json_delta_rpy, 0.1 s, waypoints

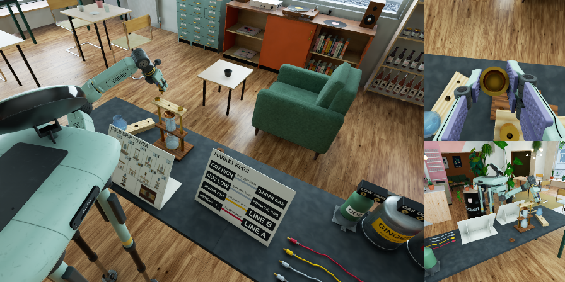R 824 -90 374, 51 -14 -85, -27 -96 0, 33. Base. Camera -272 -540 1073, 71 9 -69, 18 -98 5

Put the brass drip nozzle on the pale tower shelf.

{"arm": {"position": {"x": -31.9, "y": -33.7, "z": 33.6}, "rotation": {"roll": 0.0, "pitch": 0.0, "yaw": 0.5}, "grip": 0.00}, "base": {"forward": 0.0, "left": 0.1, "turn_left": 0.0}}
